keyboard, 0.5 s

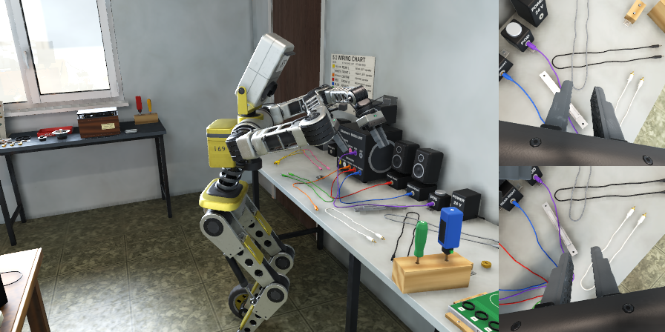R 336 419 1386, 55 82 -17, -30 0 -95, 23. L 487 417 1409, 39 82 -42, -74 0 -68, 23. Base. Camera 698, -1 33 95, 100 4 0

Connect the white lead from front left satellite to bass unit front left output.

R> a1 B -17 2 -14.2
